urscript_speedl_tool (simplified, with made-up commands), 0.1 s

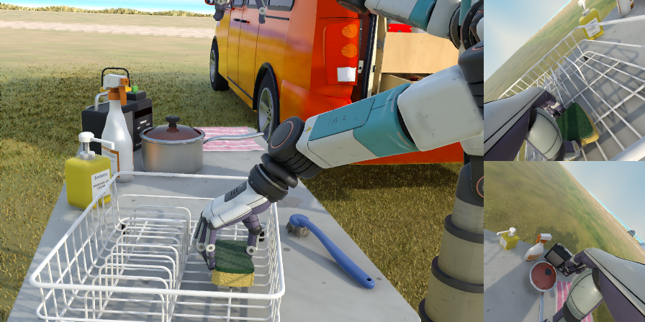R -6 29 1214, 0 100 0, -96 0 29, 93, tips 15 -10 122, 21 103 119, 4 105 123, -13 105 119, -28 101 98. L -11 391 696, 1 100 0, 100 -1 -2, 43, tips 18 -14 123, 21 -73 123, 4 -71 123, -13 -67 120, -28 -67 108. Camera 445, 1 31 95, 100 -4 0

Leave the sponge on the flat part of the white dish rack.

right: speedl(in_tool([0.000, 0.000, 0.000, 0.00, 0.00, 0.00]), a=5)
right: rq_move(0)
right: set_thumb([0.000, 0.000, 0.000])
right: set_index([0.000, 0.000, 0.000])
right: set_middle([0.000, 0.000, 0.000])
right: set_ring([0.000, 0.000, 0.000])
right: set_little([0.000, 0.000, 0.000])
left: speedl(in_tool([0.002, 0.004, 0.013, 0.00, 0.00, 0.00]), a=5)
left: rq_move(177)
left: set_thumb([0.000, 0.000, 0.000])
left: set_index([0.000, 0.000, 0.000])
left: set_middle([0.000, 0.000, 0.000])
left: set_ring([0.000, 0.000, 0.000])
left: set_little([0.000, 0.000, 0.000])
